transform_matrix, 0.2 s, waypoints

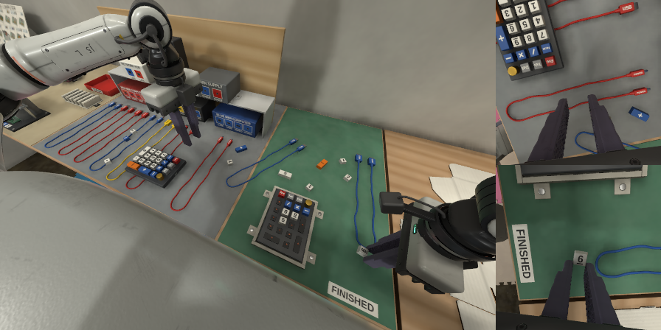R 316 -192 47, 1 0 -100, 98 -19 1, 17. L 398 336 126, 0 0 -100, 100 -9 0, 29. Base. Head 25 52. Camera 138 32 459, 56 26 -79, 42 -91 0
right matrix: 0.186 0.983 0.010 0.316 0.983 -0.186 0.002 -0.192 0.004 0.009 -1.000 0.047; gripper: 0.017
left matrix: 0.086 0.996 0.000 0.398 0.996 -0.086 -0.001 0.336 -0.001 0.000 -1.000 0.126; gripper: 0.029
base: 0.000 0.000 0.000
head: 0.438 0.907

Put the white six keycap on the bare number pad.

right matrix: 0.715 0.699 0.008 0.304 0.699 -0.715 0.001 -0.089 0.006 0.005 -1.000 0.067; gripper: 0.000
left matrix: 0.086 0.996 0.004 0.397 0.996 -0.086 -0.003 0.336 -0.002 0.004 -1.000 0.126
head: 0.426 0.903
